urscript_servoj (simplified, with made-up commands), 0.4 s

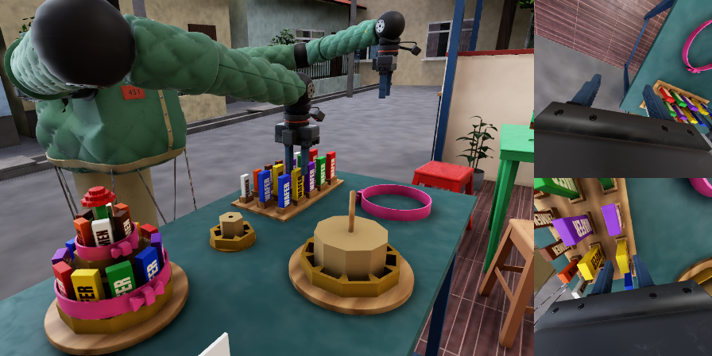R joints 96 19 -103 111 -89 78 4, 625 110 109, 0 0 -100, 100 -4 0, 35. L joints 97 73 -87 103 -86 99 -143, 716 539 268, 0 0 -100, 12 -99 0, 74. Torso joints 629. Base. Camera 1057 -617 391, -56 76 -34, 81 58 -4
right: servoj([1.6739, 0.3301, -1.7892, 1.9403, -1.5519, 1.3581, 0.0660])
right: rq_move(175)
left: servoj([1.6974, 1.2775, -1.5247, 1.7955, -1.5040, 1.7222, -2.4988])
left: rq_move(83)
set_torso([0.629])
set_base([0.000, 0.000, 0.0000])

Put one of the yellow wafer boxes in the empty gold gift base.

right: servoj([1.6659, 0.3287, -1.7952, 1.9387, -1.5626, 1.3522, 0.0675])
set_base([0.000, 0.000, -0.0005])
